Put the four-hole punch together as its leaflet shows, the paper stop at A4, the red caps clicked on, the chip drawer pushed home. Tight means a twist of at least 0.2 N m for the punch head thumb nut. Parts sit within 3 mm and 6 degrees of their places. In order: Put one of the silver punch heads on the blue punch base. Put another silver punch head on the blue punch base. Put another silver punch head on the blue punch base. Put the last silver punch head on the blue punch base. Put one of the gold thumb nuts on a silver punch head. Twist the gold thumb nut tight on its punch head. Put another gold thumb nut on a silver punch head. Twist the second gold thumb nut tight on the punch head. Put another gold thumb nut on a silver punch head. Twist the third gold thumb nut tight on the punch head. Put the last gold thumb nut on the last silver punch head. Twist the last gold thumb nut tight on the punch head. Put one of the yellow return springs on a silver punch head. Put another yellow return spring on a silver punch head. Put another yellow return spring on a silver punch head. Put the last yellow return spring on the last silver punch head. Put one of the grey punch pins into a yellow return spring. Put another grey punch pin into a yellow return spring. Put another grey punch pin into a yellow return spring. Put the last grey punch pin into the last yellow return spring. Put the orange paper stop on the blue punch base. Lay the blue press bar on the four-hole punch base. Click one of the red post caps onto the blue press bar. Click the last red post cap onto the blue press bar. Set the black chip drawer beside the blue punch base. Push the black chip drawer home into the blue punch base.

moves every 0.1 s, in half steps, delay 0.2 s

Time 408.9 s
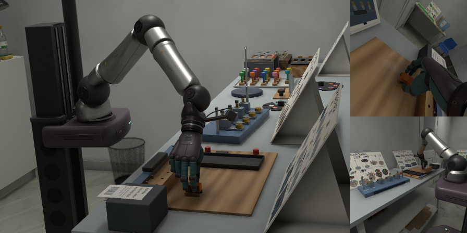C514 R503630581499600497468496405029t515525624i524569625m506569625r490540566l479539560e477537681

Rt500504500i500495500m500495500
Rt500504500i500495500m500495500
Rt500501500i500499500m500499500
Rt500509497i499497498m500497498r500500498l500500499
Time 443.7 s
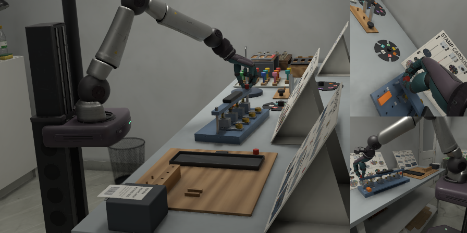C514 R566606779508600497599492509010t516533625i524557626m506559626r490543556l478542551e462516741

Rt500524491i498490496m498486493
Rt501529488i498488495m498483492
R496502499t501530488m498483491
R498504500t502529488
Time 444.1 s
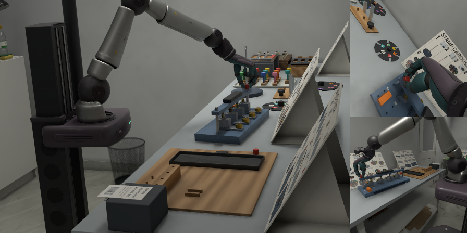C514 R566606779508600497599492509010t515533625i524556625m506559625r490543556l478542551e462516741

R498510498i497489495m500483491
R499514496
R501518496t500526489m505484491
R501522496
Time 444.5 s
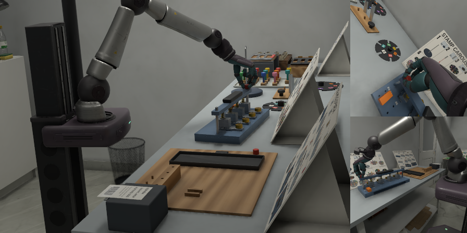C514 R565607779508600497599492509004t516536624i524554624m500556624r490543556l478542551e463516742

R501522496t502527488i497489496m505488495
hold
hold
hold
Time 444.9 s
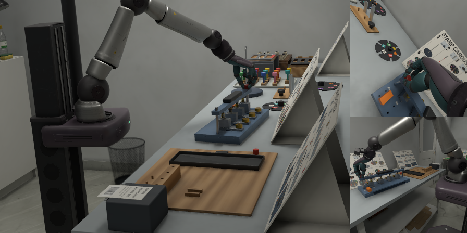C514 R565607779509600497599491509005t518537624i524555625m503557624r490543556l478542551e463517742

hold
R502516498
R502510498
R502502500
R502496500
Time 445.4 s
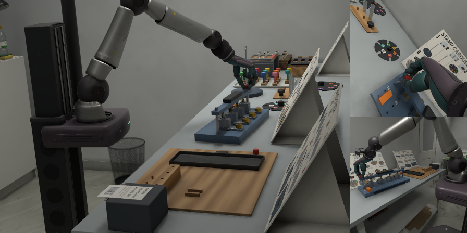C514 R565607779509600497599491509005t519537624i525556625m504557625r490543556l478542551e463517742

R502494500
hold
hold
hold
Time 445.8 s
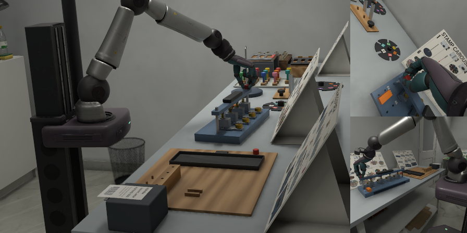C514 R565607779508600497599492509006t519537624i525556626m504558625r490543556l478542551e462516742

hold
Rt500514495i498493497m501493496
Rt500501500i500499500m500499500
Rt500498500i500503500m499501500
Rt500497499i500505500m499503500
Rt499491500i500513500m500510500r500499502l500499501
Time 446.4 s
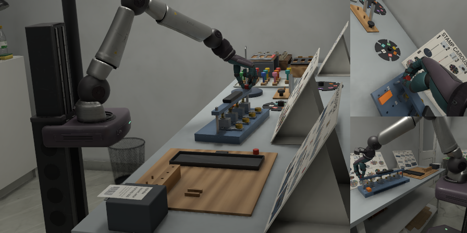C514 R565607779508600497599492509008t519535624i525556625m505559626r490543556l478542551e463516742

Rt498490500i500513500m501511500r500497503l501498505
Rt497493500i499508500m502506500r500498506l500499503
Rt498498500r500499504l501499505
Ri499499500l501499504
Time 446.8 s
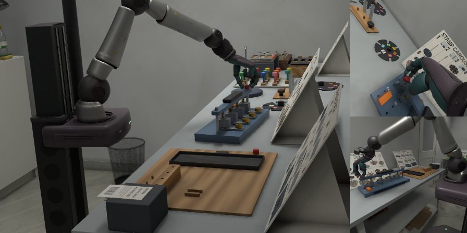C514 R566607779508600497599492509026t518527624i525567625m504568626r490541558l478541553e463516742

Rt499501500r500500502
Rr500500502l500499502
Rr500500502
Rr500500502l500500501
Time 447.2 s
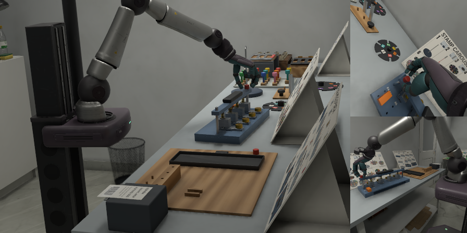C514 R566607779508600497599492509030t515525624i524569625m506569626r490540563l479539558e463516742

Rr500500502
R497490495r500500502
R496474489
R495458466
R493450435
R490456398500498500500
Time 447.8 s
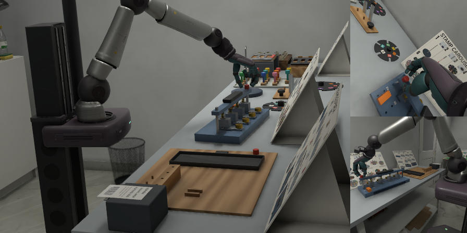C514 R565605778508600497599492509029t515525624i524569625m506569626r490540566l478539559e462516741

R489470367502496502500
R486484348
R486492340502496502500
R484496338502496502500
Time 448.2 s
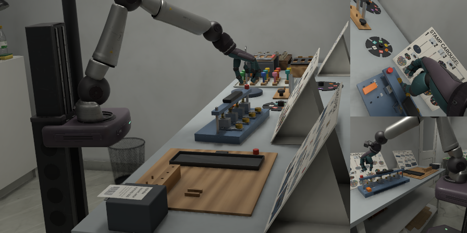C514 R564598762508600498599493510029t515525624i524569625m506569626r490540566l478539559e458512732

R484498338502494502500e478494408
R484498338e480498408
R485498336500496500500
R485498336500496502500
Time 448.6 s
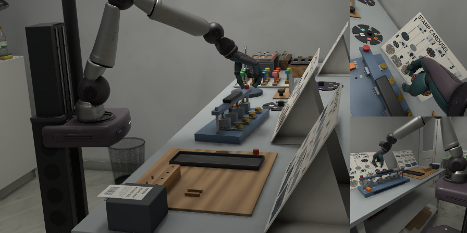C514 R562598735506600499599494513029t515525624i524569625m506569626r490540566l478539559e453510718

R485500336502496502500
R485498336502496502500
R483498335502496502500
R485498336502496502500
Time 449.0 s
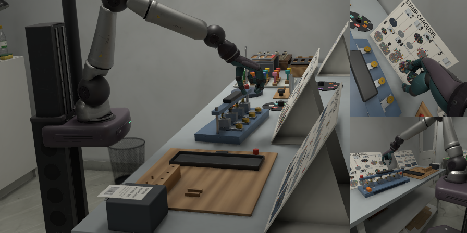C514 R560598708505600499599495515029t515525624i524569625m506569626r490540566l478539559e450510703

R485498336502494502500
R484504338
R484514339500496500500
R487542356500496500500
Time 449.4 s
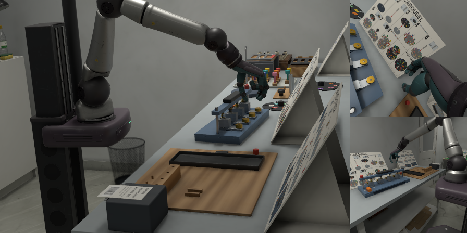C514 R558598681504600500598496518029t515525624i524569625m506569626r490540566l478539559e448514689

R490580381
R492612419500498502500
R493626454
R495616483
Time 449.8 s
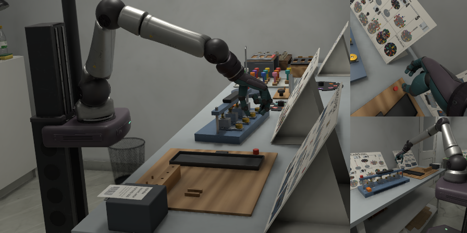C514 R556606658504600501598496520029t515525624i524569625m506569626r490540566l478539559e449522675

R496594497
R498566502
R498538502
R498520502
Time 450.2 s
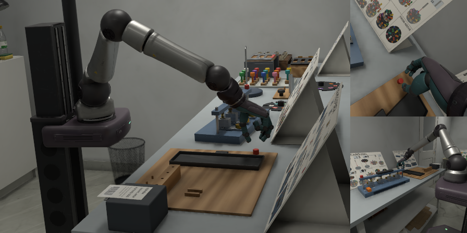C514 R555625654503600501598497520029t515525624i524569625m506569626r490540566l478539559e452530666

hold
hold
R500500502
hold
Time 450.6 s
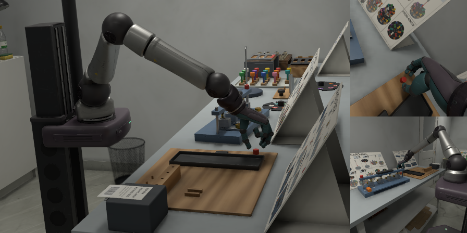C514 R555628654503600500598497520029t515525624i524569625m506569626r490540566l478539559e454533665

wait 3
R500498502
hold
hold
R497508504
R497516504
R497522504502498498500
R500520502
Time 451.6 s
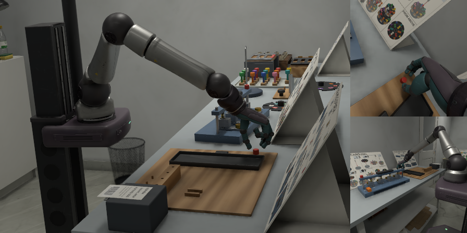C514 R555629654503600500598497520029t515525624i524569625m506569626r490540566l478539559e454533665

R500514502
hold
R498500502
hold
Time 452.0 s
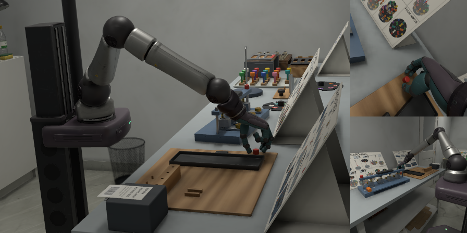C514 R556633655504600502598496521029t515525624i524569625m506569626r490540566l478539559e454535663

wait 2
Rt500504500i500495500m501494499
hold
Rt500504500i500495500m500494500
Rt500504500i500495500m500495500
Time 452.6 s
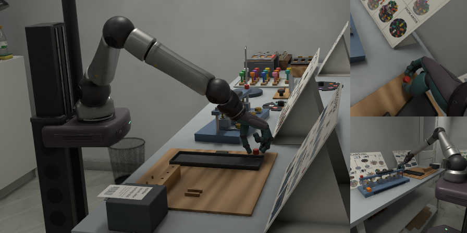C514 R555633655504600502598496521025t515527624i524566625m506566625r490540566l478539559e454535662

Ri500495500m500495500
Rt500503500i500494500m500495500
Rt500499500i500494500m499500500
Ri500494500m500501500
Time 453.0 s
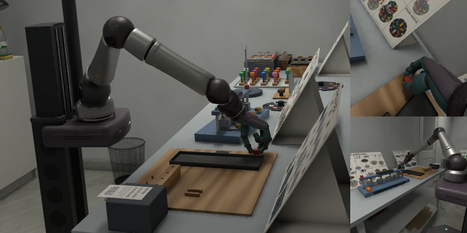C514 R555633655504600502598496521015t515530624i524560626m507560625r490540566l478539559e454535662

Ri499494500
Rt500505499i499498499m500497499
Rt501511498i499498498m500494498r500501498l501500498
Rt501510498r500500497
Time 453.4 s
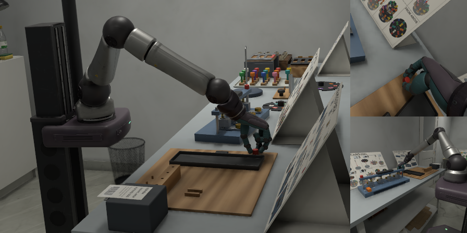C514 R555633655504600502598496521015t515528624i524555626m506560626r490540566l478539559e454535662

R498490502i499497499m500497499r500500497l501500497
R498476502t501509497i499495498m500495498r500500497
R500450502t501511497r500500497l501500498
R500420500r500500497l501500498
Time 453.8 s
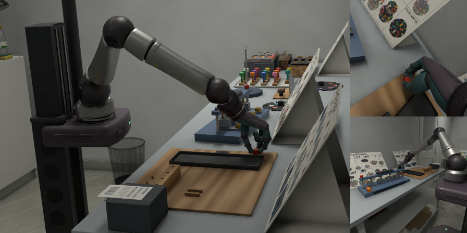C514 R555632655504600502598496521012t515531624i524556626m507559625r490540563l479539557e454535663

R497392505r500500497l500500498
R491372514m499494497l500500498
R476370536500498500500r500501497l500500498
R460382563500494500500
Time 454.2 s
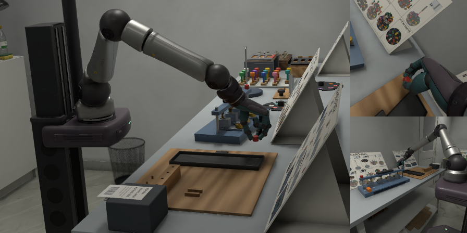C514 R555619655504600501598496521011t515531624i524556625m507559625r490540560l479539554e452530666

R444412593500490502500
R431446615500490502500m500495498r499501499l500501499
R425474627500488502500t501512497m500494498
R422490631500488500500t501514496i498494498m500493497r500501499l500501499
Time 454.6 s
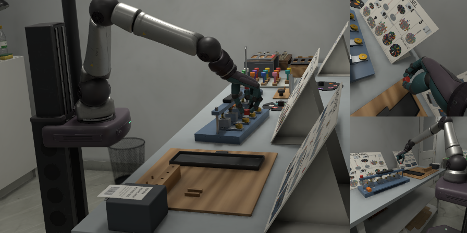C514 R549601666504600501597496524011t516531624i524555625m506559625r490541557l479539552e444519677

R423498625500488500500t501515496r500501499l500501499
R429504618500490500500i498493498m499492497
R439510598500490500500t501515495r500501499l500501500
R454516574m499492496l500501500
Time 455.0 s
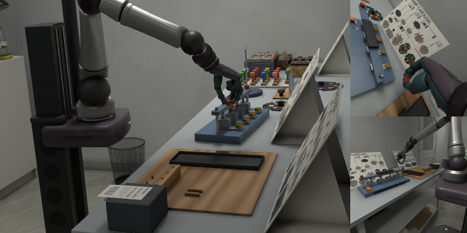C514 R537599687504600501595496530011t516532624i524556625m507559625r490542556l478541551e433510690

R470516545
R485514523t500509497i499495498m500494497
R494510509
R498506502
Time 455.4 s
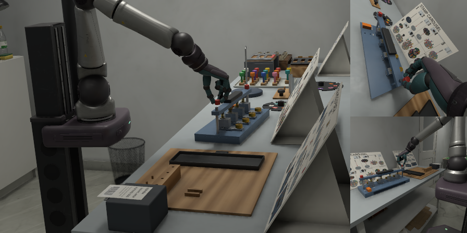C514 R529601699504600501594496534010t516532624i524556626m506559625r490543556l478542551e427507698

R498504500m500495498
hold
hold
hold
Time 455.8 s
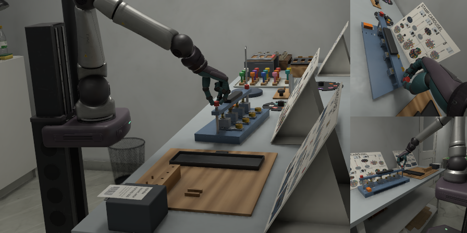C514 R529602700504600501594496534011t515531624i524555625m506558625r490543556l478542551e427507698

hold
hold
R498500500
R498500498
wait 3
R497498504496498499500
R497500505492498498500
R496500507490500498500
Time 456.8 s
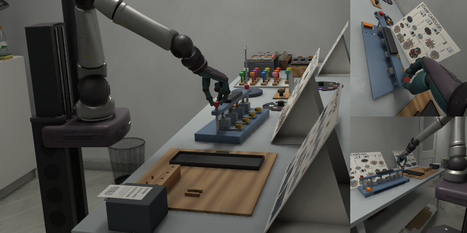C514 R529603699504600501594496534011t515531624i524555625m506559625r490543556l478542551e428507698

R497502504494500499500
R498504502t499510497i499496499
R498506500
R498510500
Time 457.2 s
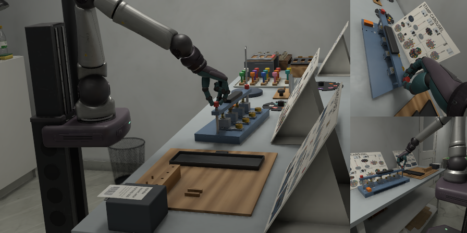C514 R529603700504600497594497534011t515531624i524555625m506559625r490543556l478542551e427506700

R498510500
R498512500
R498510500
hold
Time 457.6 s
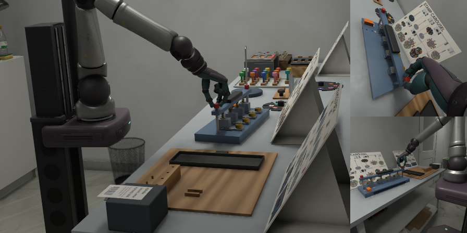C514 R529605700504600497594497535011t514531624i524556626m506559625r490543556l478542551e428507699

hold
R498500500
hold
hold
Rt501516495i499493497m500491496
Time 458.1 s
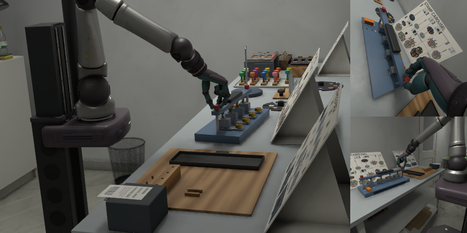C514 R529606700504600497594497535011t514531624i524556626m506559625r490543556l478542551e428507698

R498500500t502519493i498492496m500489495
R498502500t502520494i498491497
R498506500t502520493m499488495
R498510500
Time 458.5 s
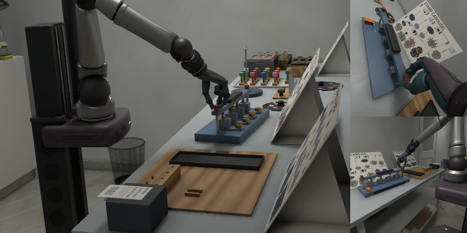C514 R529606700504600497594497535010t515532624i524555625m507559625r490543556l478542551e428507698

R498516500t502523492i498490496m499487494
R498520500t503526490i498489495m499486493
R498524500t503528489i497488495m499485493
Ri497490495
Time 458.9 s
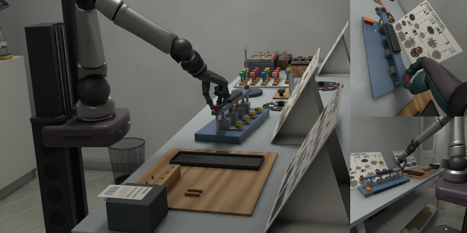C514 R529606700505600497594497535009t515532624i524554625m506558625r490543556l478542551e429507697

Ri498492496
R498518498t503527489i498489495m501487494
hold
hold
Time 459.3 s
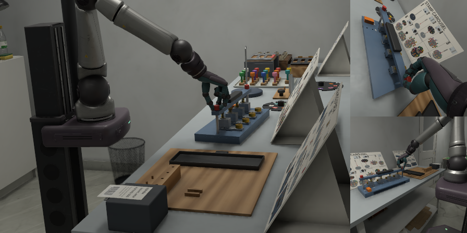C514 R529607700505600497594497535006t516533623i524552624m504557624r490543556l478542551e429507696

hold
R498522500
R498526500
hold
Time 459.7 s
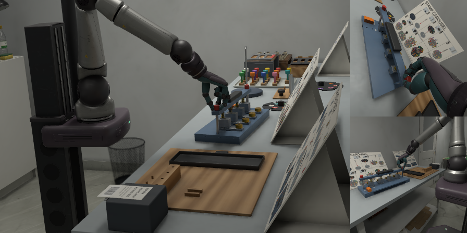C514 R529607700505600496594497535006t516534623i525551624m505558624r490543556l478542551e429507696

hold
hold
R498530500
R498534500
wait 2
